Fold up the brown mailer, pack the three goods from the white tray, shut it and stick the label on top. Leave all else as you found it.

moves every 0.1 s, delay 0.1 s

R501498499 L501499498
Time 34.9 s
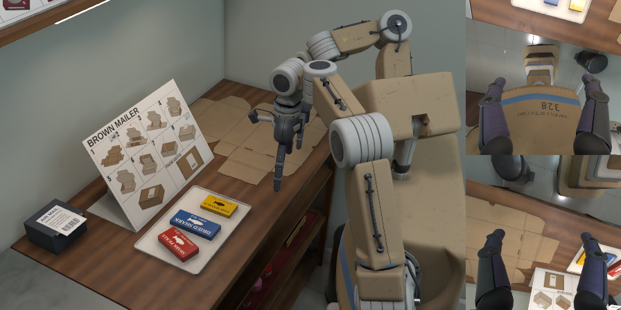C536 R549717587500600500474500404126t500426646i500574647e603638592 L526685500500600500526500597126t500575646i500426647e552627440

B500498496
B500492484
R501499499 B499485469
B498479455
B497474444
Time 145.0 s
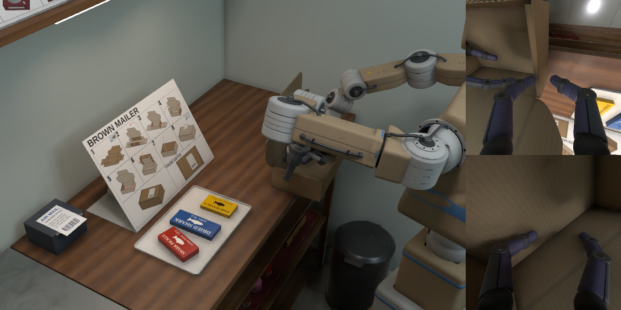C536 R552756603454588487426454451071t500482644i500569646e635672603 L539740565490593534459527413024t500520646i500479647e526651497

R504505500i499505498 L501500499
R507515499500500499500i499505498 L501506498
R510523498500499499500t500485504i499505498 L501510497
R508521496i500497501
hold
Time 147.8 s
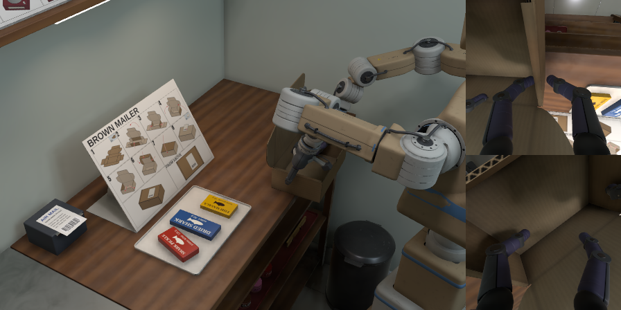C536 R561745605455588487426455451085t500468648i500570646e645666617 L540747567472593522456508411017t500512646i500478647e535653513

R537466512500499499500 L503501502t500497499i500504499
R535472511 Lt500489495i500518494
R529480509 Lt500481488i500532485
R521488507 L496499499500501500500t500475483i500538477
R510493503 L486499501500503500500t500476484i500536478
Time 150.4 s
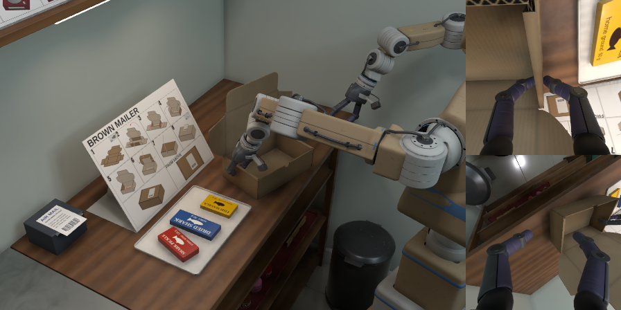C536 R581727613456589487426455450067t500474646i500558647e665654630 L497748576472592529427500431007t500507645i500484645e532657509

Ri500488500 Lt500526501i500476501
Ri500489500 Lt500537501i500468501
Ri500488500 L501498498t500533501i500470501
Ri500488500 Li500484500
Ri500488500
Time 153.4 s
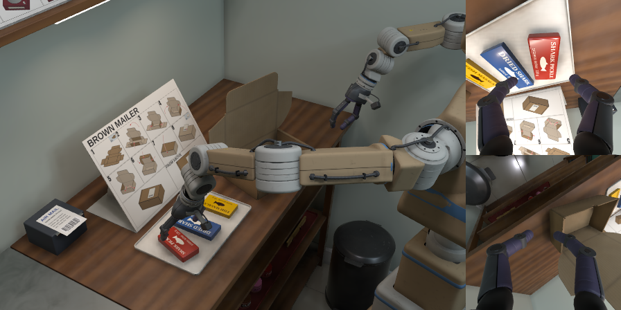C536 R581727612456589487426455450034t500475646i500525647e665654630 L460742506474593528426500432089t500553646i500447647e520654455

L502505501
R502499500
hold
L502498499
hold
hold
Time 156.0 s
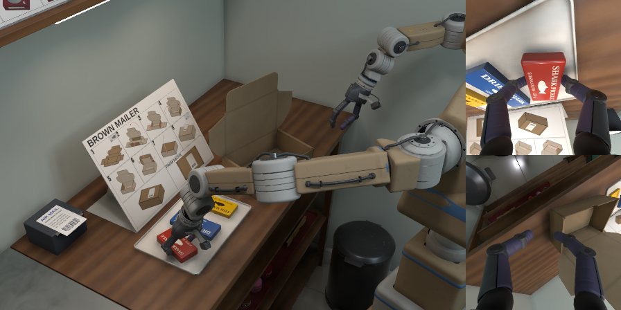C536 R581727612456589487426455450034t500475646i500525647e665654630 L460756505475593527426500432051t500535645i500468646e519663459

L502475500
L502466499
L502468499
L502476500
L502486500
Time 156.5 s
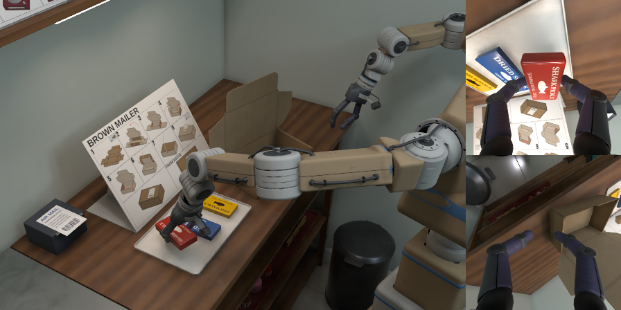C536 R581727612456589487426455450034t500475646i500525647e666654630 L460743505474593528427500432051t500535645i500467646e520656455

L502494500
hold
hold
L511493514499500500500
L522489528
L529486537499501500500
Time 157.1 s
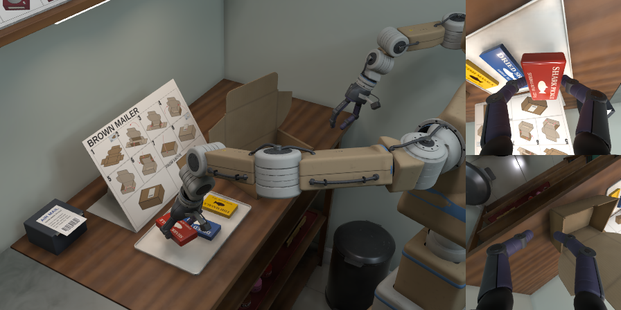C536 R581727612456589487426455450034t500475646i500525647e665654630 L461740507475593527426500432051t500535645i500467646e520655456

L531485540499501499500e499489525
L534485543499501499500
L536485545499501499500
L539485548499501499500
L543486550500501499500t500470491i500543482
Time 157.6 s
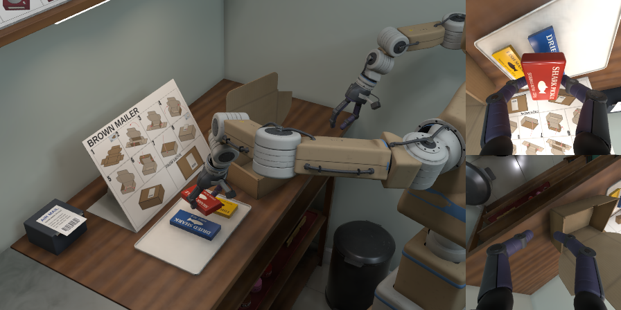C536 R581727612456589487426455450034t500475646i500525647e665654630 L478734530476594525426499433051t500535645i500467646e519650466

L544489549500501499500
L545491549501502499500e509495544
L544493549e513495546
L544495548502501500500e516499547
L543499547e519503546
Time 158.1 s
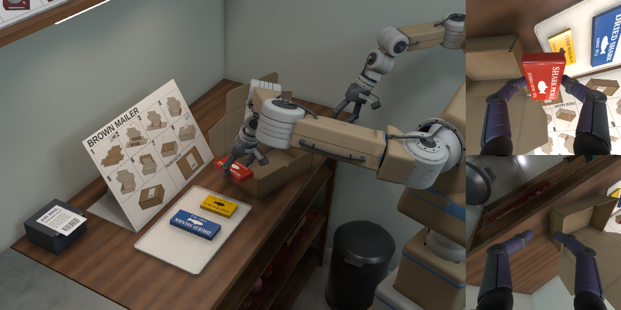C536 R581727612456589487426455450034t500475646i500525647e665654630 L501729558478594526424500435051t500535646i500468646e523646488

L541501546502500500500e523505547
L537503543
L535504541501500501500
L531505537501499502500
L528505534
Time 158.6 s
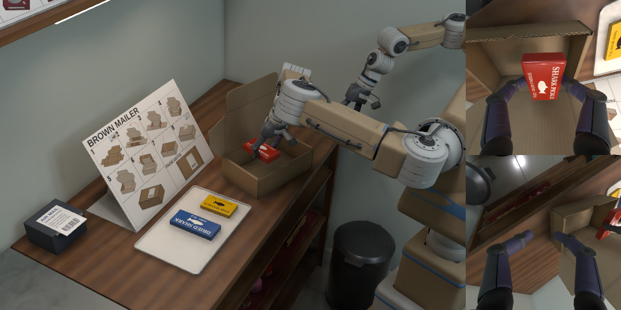C536 R581727613456589487426455450034t500475646i500525647e665654630 L522731584478593528424501435051t500535646i500468646e536649513

L525505531501499501500
L521507526501499501500
L513521514
L504536503
L499542497
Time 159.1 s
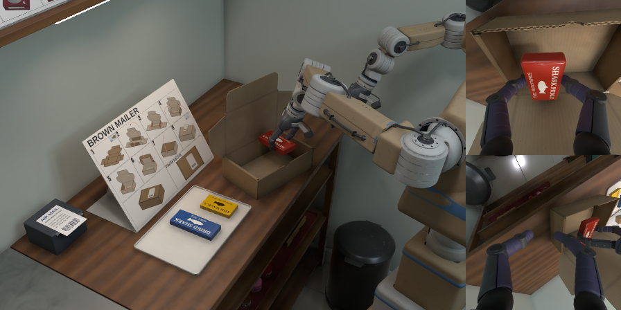C536 R582727613455589487426455450034t500475646i500525647e665654630 L533737600475593527425500433051t500535646i500467646e552656528

L498536496
L500525497
L501515497
L500507497
L500503497
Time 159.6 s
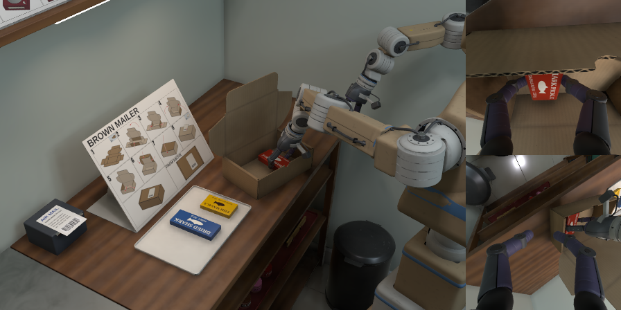C536 R581727613455589487426455450034t500475646i500525647e665654630 L533755600475593528425500433051t500535646i500467646e557668530

hold
hold
L500499497t500477494i500534489
Lt500492499i500512498
Lt500501500i500499500
Lt500503500i500497500
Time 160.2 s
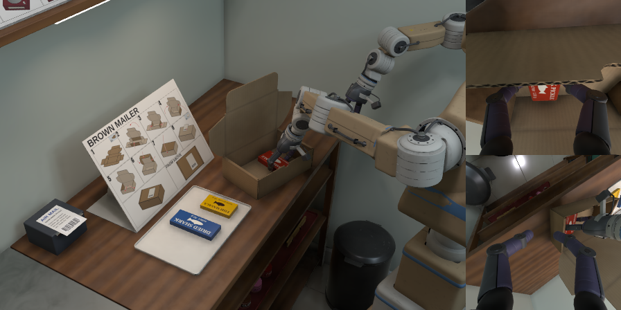C536 R582727613455589487426455450034t500475646i500525647e665654630 L533756600475593528425500434053t500536646i500467646e557669530

Lt500505500i500496500
Lt500517500i500483500
Lt500514500i500482500
Lt500509500i500488500
hold
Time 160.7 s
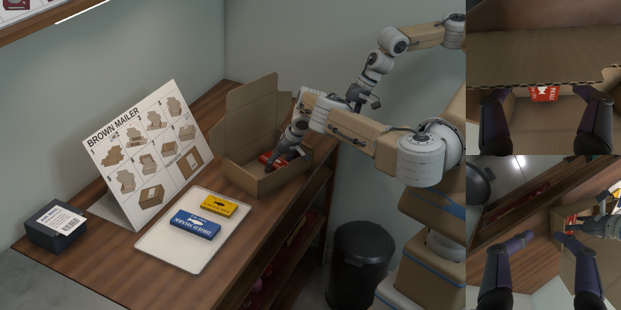C536 R581727613455589486426455450034t500475646i500525647e665654630 L533757600475593528425500433085t500551646i500450647e557669530

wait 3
L501496497
L501488497
L501478497
L501466497
L500456497e494470501
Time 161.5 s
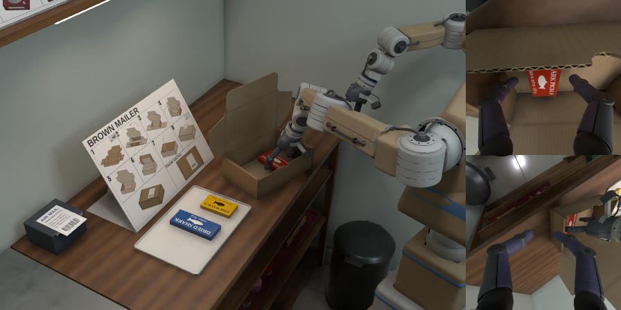C536 R581727613455589487426455450034t500475646i500525647e665654630 L533752600475593528425500434087t500552646i500449647e555666529

L501453497499500500500
L499457495
L491473488500498499500
L481485480502497499500
L474491474502497498500
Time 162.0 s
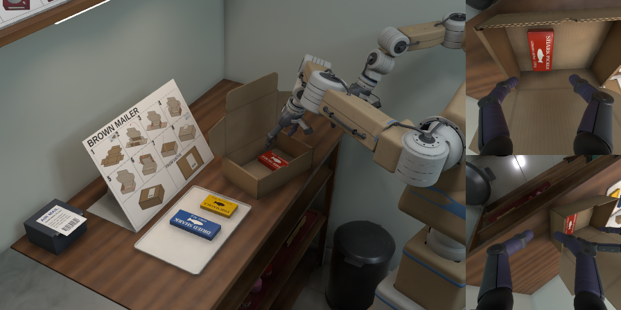C536 R582727613455588486426455450034t500475646i500525647e665653630 L531731598475593528426500433087t500552646i500449647e549651526

L469491469502496498500
L467493465503496498500
L465495460503496499500e469497461
L462498455502495499500e473497459
L460502451501495499500
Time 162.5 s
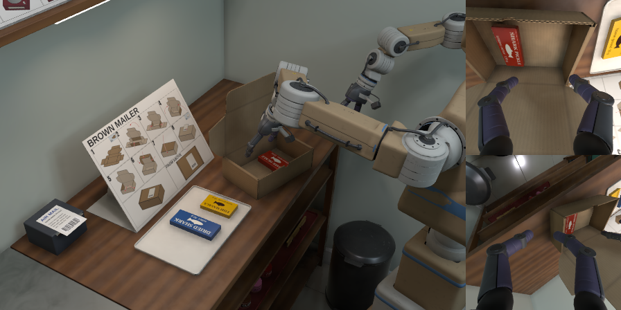C536 R581727613455589487426455450034t500475646i500525647e665654630 L512728578474592531432506427087t500552646i500449647e528648502

L459506449500495500500
L459509447500494501500
L458512445499493501500
L460514447497493500500e493506468
L462515451497493500500e495507476
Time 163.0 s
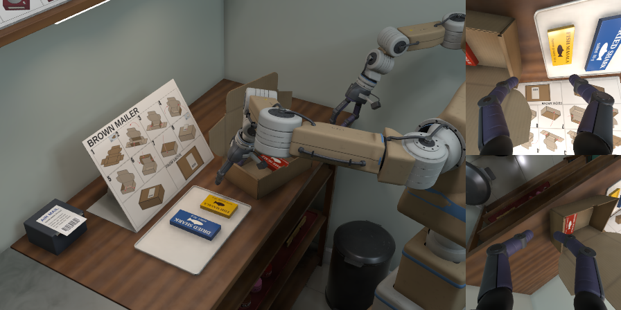C536 R581727612456589487426455450034t500475646i500525647e665654630 L491732552471591529440506420087t500552646i500449647e520651481

L465516453496493501500e497509482
L469515458496493501500e498507487
L474515464497494501500e498509491
L485513480498496501500
L497513493
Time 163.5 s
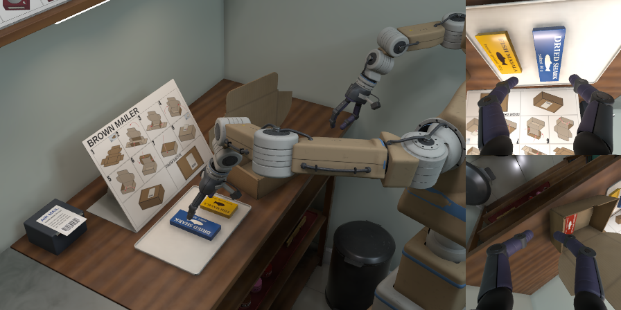C536 R581727612456589487426455450034t500475646i500525647e665654630 L472742528468593519450501413087t500552646i500449647e519654470

L502507500
hold
hold
hold
L502508499t500486500i500512500
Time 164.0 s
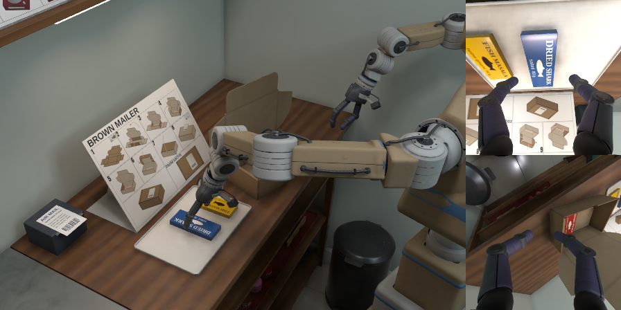C536 R581727612456589487426455450034t500475646i500525647e665654630 L471746526467593518451500413087t500552646i500449647e519657470

L502518499
L502520500i500512500
L502517500i500512500
L502512500t500495500i500512500
L502507500t500498500i500504500
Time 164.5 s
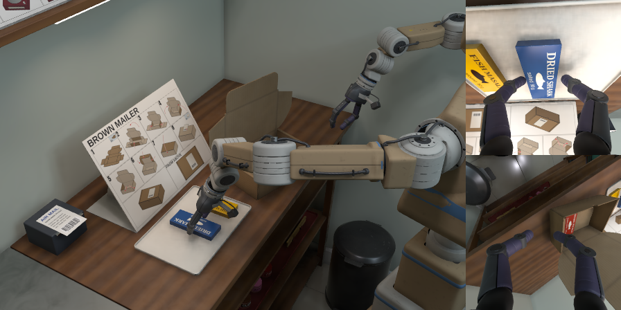C536 R581727612456589487426455450034t500475646i500525647e665654630 L471755526467593518451500413058t500538646i500464647e519662472

L502502500t500492499i500509498
Lt500490499i500510498
Lt500489499i500512498
Lt500489498i500513497
Lt500489498i500515497
L502498500t500488497i500516496
L502493500t500487498i500518496
